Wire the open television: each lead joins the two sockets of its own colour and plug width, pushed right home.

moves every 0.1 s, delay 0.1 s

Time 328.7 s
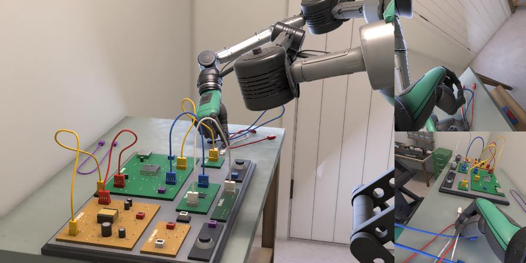C520 R520633589539591482458500409000t513538624i517547624m506545563r489543556l478542551e584558631 L554610596477597508469500405000t518460607i520448608m507456564r490458557l478459552e531567490

L500476491r500500502
L499475491l500501501
L499476491
L498477491
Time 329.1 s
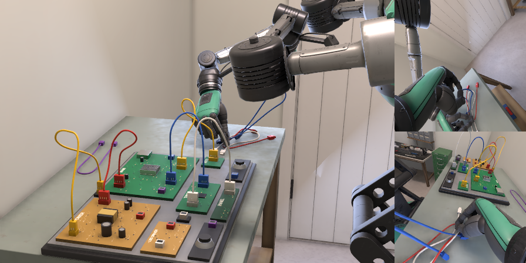C520 R520633589539591482458500409000t513538624i517547624m506545563r489543556l478542551e584558631 L554599592477597508469500405000t517460607i519448608m507456565r490458558l478459553e528563487

L498479492
L498484495
L499490496
hold
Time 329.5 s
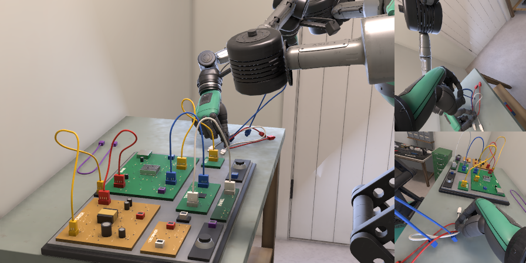C520 R520633589539591482458500409000t513538624i517547624m506545563r489543556l478542551e584558631 L553593590477597508469500405000t517460607i519448608m507456565r490458559l478460553e527560485

hold
hold
hold
L500499500
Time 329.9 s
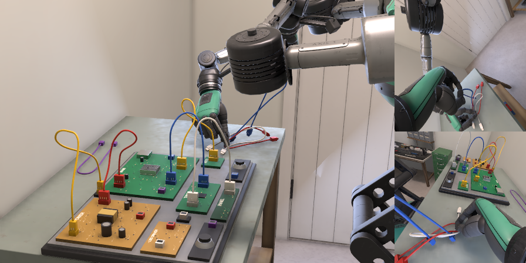C520 R520633589539591482458500409000t513538624i517547624m506545563r489543556l478542551e584558631 L553592590477597508469500405000t517460607i519448608m507456565r490458559l478460553e527560485

hold
hold
hold
hold
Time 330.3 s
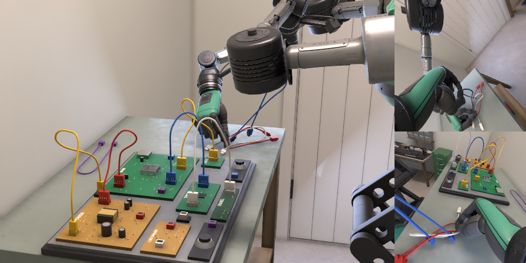C520 R520633589539591482458500409000t513538624i517547624m506545563r489543556l478542551e584558631 L553592590477597508469500405000t517460607i519448608m507456565r490458559l478460553e527560485

hold
hold
hold
hold
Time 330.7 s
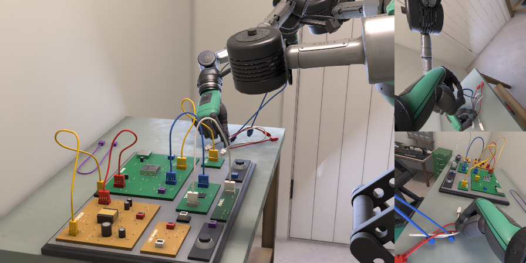C520 R520633589539591482458500409000t513538624i517547624m506545563r489543556l478542551e584558631 L553592590477597508469500405000t517460607i519448608m507456565r490458559l478460553e527560485

hold
hold
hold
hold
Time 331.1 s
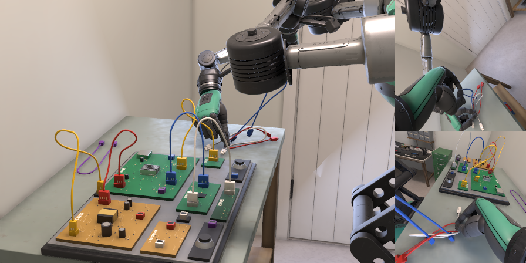C520 R520633589539591482458500409000t513538624i517547624m506545563r489543556l478542551e584558631 L553592590477597508469500405000t517460607i519448608m507456565r490458559l478460553e527560485

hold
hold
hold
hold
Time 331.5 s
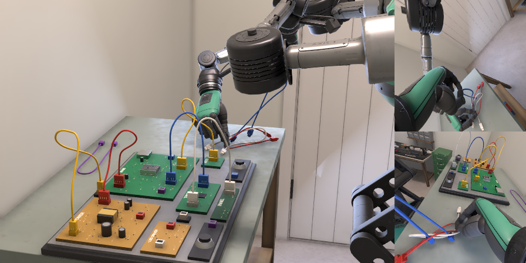C520 R520633589539591482458500409000t513538624i517547624m506545563r489543556l478542551e584558631 L553592590477597508469500405000t517460607i519448608m507456565r490458559l478460553e527560485

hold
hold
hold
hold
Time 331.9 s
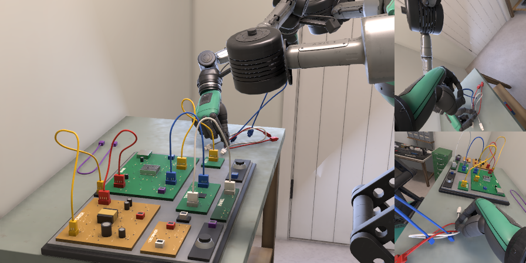C520 R520633589539591482458500409000t513538624i517547624m506545563r489543556l478542551e584558631 L553592590477597508469500405000t517460607i519448608m507456565r490458559l478460553e527560485

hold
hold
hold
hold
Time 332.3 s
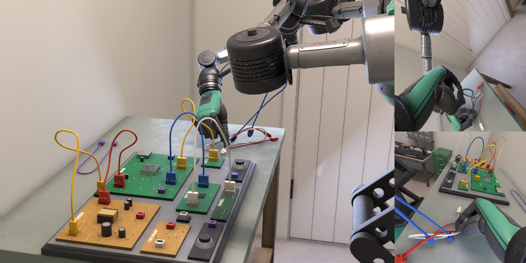C520 R520633589539591482458500409000t513538624i517547624m506545563r489543556l478542551e584558631 L553592590477597508469500405000t517460607i519448608m507456565r490458559l478460553e527560485

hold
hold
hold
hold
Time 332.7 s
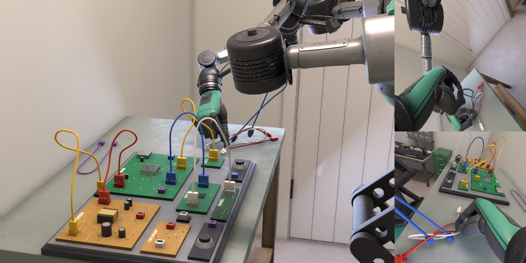C520 R520633589539591482458500409000t513538624i517547624m506545563r489543556l478542551e584558631 L553592590477597508469500405000t517460607i519448608m507456565r490458559l478460553e527560485

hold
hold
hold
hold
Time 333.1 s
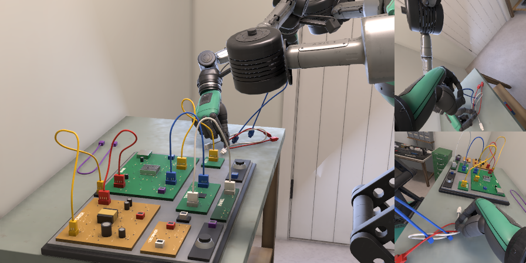C520 R520633589539591482458500409000t513538624i517547624m506545563r489543556l478542551e584558631 L553592590477597508469500405000t517460607i519448608m507456565r490458559l478460553e527560485

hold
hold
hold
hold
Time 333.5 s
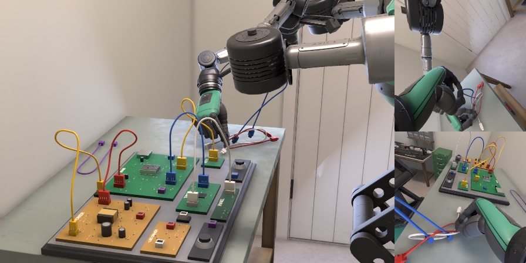C520 R520633589539591482458500409000t513538624i517547624m506545563r489543556l478542551e584558631 L553592590477597508469500405000t517460607i519448608m507456565r490458559l478460553e527560485

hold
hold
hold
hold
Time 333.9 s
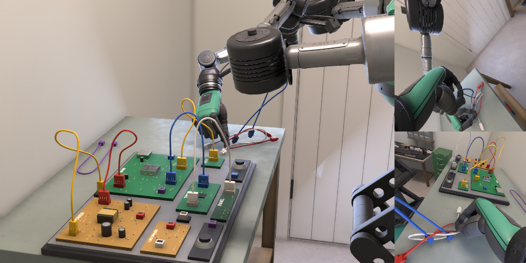C520 R520633589539591482458500409000t513538624i517547624m506545563r489543556l478542551e584558631 L553592590477597508469500405000t517460607i519448608m507456565r490458559l478460553e527560485

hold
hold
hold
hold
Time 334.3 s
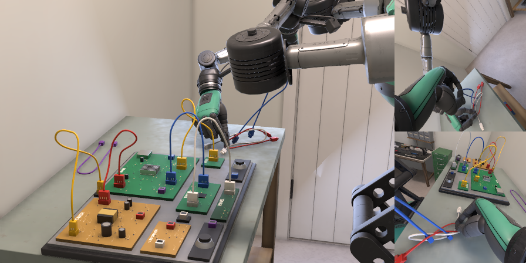C520 R520633589539591482458500409000t513538624i517547624m506545563r489543556l478542551e584558631 L553592590477597508469500405000t517460607i519448608m507456565r490458559l478460553e527560485

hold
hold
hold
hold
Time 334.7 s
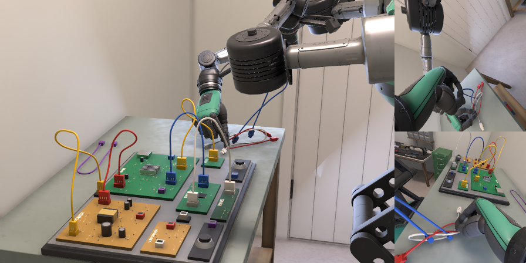C520 R520633589539591482458500409000t513538624i517547624m506545563r489543556l478542551e584558631 L553592590477597508469500405000t517460607i519448608m507456565r490458559l478460553e527560485

L502501501500500498500
L505502502499500496500
L509503502498500493500
R501502500 L512505503497500491500
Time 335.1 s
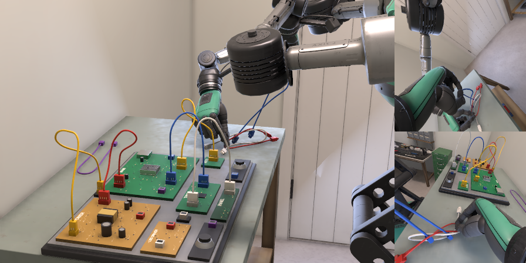C520 R520633589539591482458500409000t513538624i517547624m506545563r489543556l478542551e584558631 L555593590482598506469500405000t517460607i519448608m507456565r490458559l478460553e528561486

L515506504497500489500
L516506504497500488500
L515505504497500488500
L514503503497500488500
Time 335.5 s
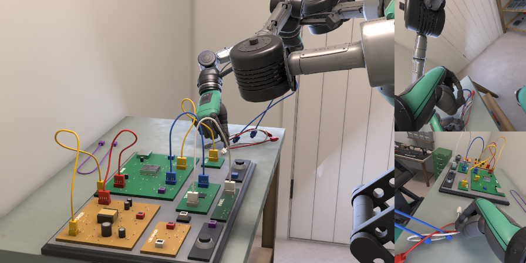C520 R520633589538591482458500409000t513538624i517547624m506545563r489543556l478542551e584558631 L563596592499600501469501405000t517460607i519448608m507456565r490458559l478460553e530565490

L513500502497500489500e502503504
L512497501498500490500e500495503
L511496501498500491500e498491502
L510496500498500491500e498490501
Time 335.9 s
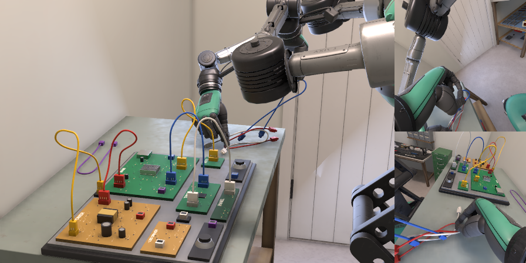C520 R520633589538591482458500409000t513538624i517547624m506545563r489543556l478542551e584558631 L568595592514599498470502405000t517460607i519448608m507456565r490458559l478460553e530564491

L509497500498500491500e499493501
L508496501498500492500e500494502
L507498500498500494500e500496502
L504498500499500496500e499495501
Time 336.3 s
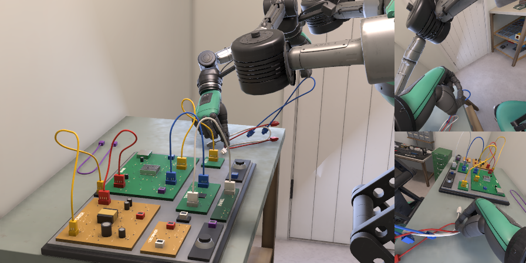C520 R520633589538591482458500409000t513538624i517547624m506545563r489543556l478542551e584558631 L572594592525597495470503405000t517460607i519448608m507456565r490458559l478460553e530561492

L501499500
hold
hold
hold
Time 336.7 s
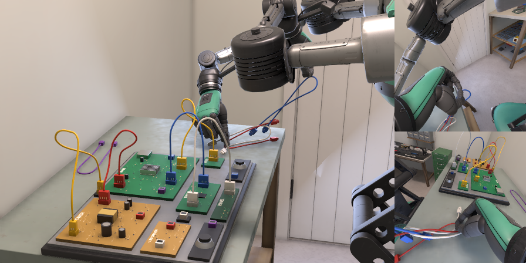C520 R520633589538591482458500409000t513538624i517547624m506545563r489543556l478542551e584558631 L573593592527596494470503405000t517460607i519448608m507456565r490458559l478460553e530561492

hold
hold
hold
hold
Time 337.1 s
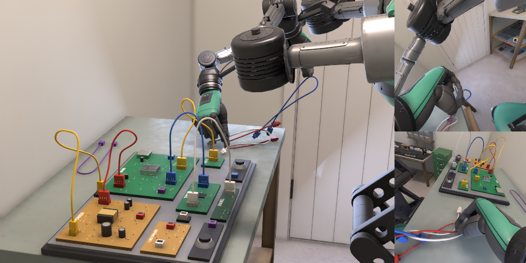C520 R520633589538591482458500409000t513538624i517547624m506545563r489543556l478542551e584558631 L573593592527596495470503405000t517460607i519448608m507456565r490458559l478460553e530561492

hold
hold
hold
hold
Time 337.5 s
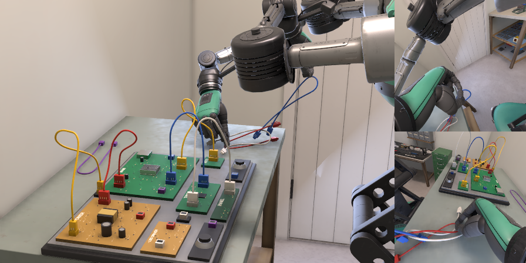C520 R520633589538591482458500409000t513538624i517547624m506545563r489543556l478542551e584558631 L573593592527596495470503405000t517460607i519448608m507456565r490458559l478460553e530561492

hold
hold
hold
hold
